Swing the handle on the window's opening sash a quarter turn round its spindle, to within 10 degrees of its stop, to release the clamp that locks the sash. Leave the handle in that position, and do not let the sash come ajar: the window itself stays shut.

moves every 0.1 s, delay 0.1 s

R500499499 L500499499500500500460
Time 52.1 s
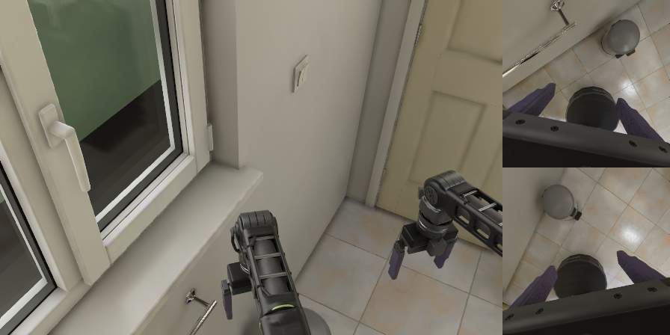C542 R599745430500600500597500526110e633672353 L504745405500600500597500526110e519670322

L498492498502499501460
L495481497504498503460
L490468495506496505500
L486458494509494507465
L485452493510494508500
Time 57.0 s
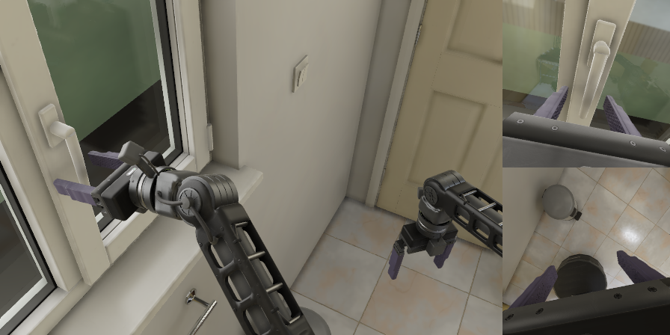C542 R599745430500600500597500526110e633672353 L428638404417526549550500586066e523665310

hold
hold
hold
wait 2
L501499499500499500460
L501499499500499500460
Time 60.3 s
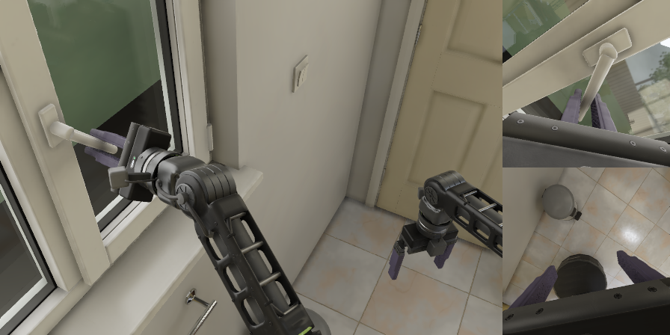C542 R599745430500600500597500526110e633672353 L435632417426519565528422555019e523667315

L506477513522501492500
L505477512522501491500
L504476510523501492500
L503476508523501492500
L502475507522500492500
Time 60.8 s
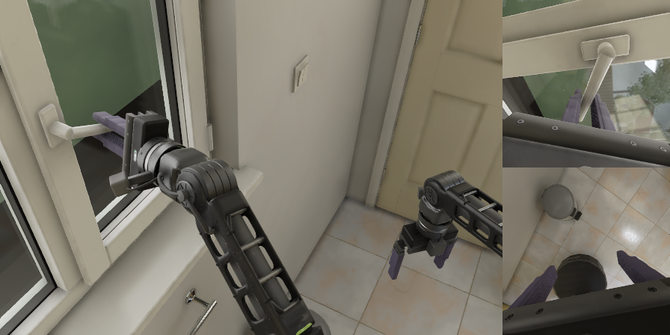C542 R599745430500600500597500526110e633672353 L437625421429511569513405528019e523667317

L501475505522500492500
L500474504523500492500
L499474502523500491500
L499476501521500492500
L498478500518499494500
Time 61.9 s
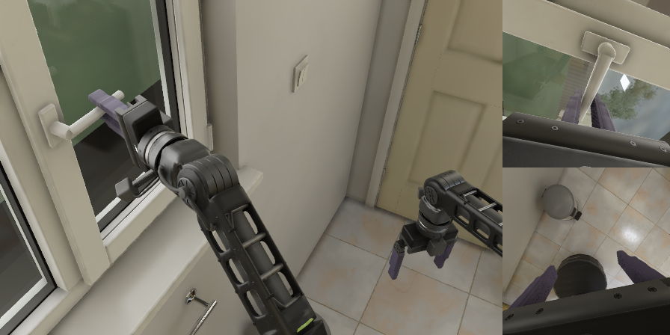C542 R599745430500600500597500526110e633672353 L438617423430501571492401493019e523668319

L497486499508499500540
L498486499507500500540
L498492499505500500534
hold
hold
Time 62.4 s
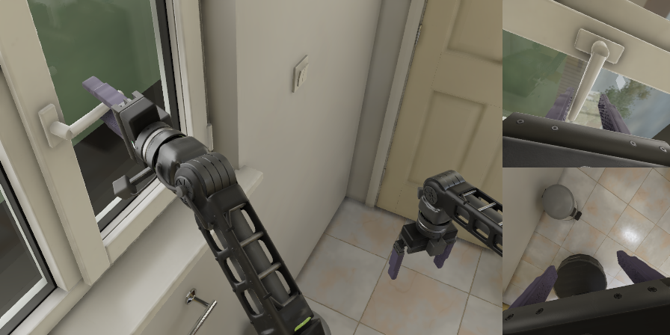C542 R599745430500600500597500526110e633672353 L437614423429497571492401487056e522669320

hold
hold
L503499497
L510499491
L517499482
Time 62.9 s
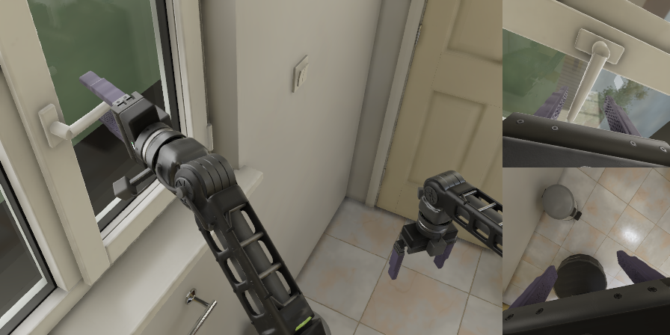C542 R599745430500600500597500526110e633672353 L438614422429496571492401486066e525667317

L525500475
L529501471e534489468
L532501469
L534501467
L529501470
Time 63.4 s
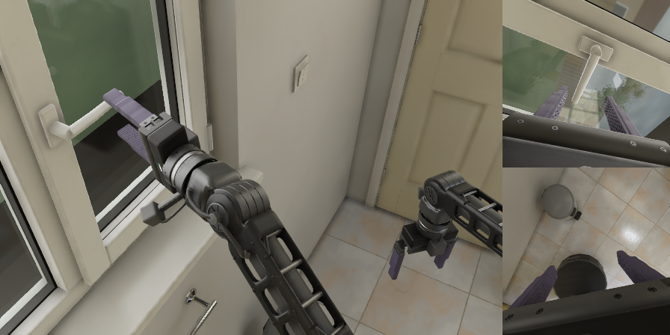C542 R599745430500600500597500526110e633672353 L452615408430495571492401486066e543662298

L522499476
L513499486
L505499494
hold
hold
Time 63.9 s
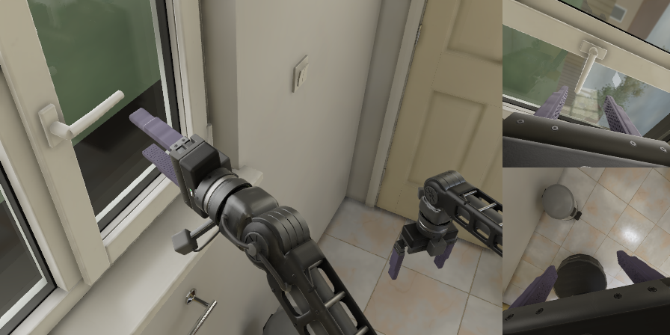C542 R599745430500600500597500526110e633672353 L460615400429496571492401486066e549662292

hold
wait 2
L501499499
hold
L501499498
hold
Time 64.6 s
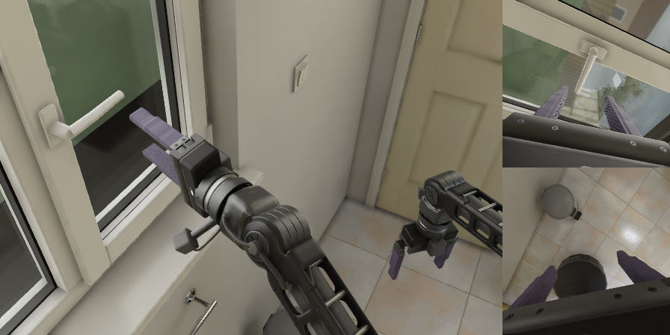C542 R599745430500600500597500526110e633672353 L460615400429496571492401486066e549662292

hold
hold
hold
hold
hold
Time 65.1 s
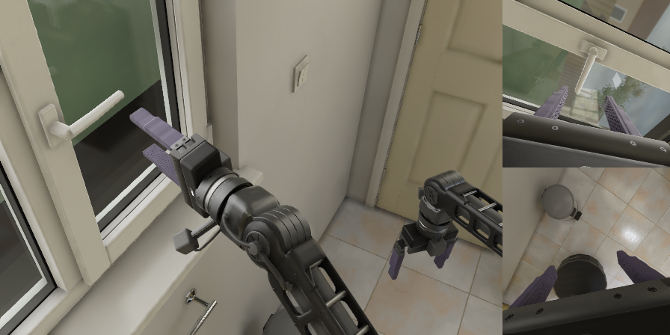C542 R599745430500600500597500526110e633672353 L460615400429496571492401486066e549662292

hold
hold
hold
hold
hold
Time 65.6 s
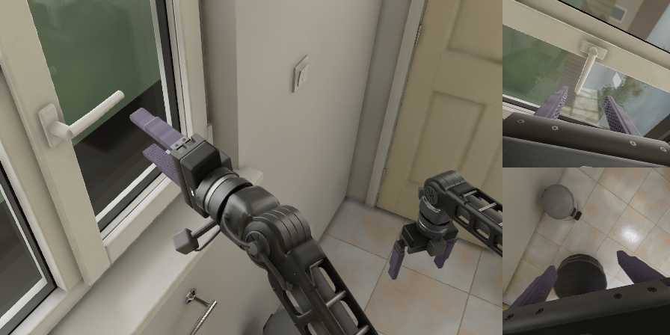C542 R599745430500600500597500526110e633672353 L460615400429496571492401486066e549662292

done
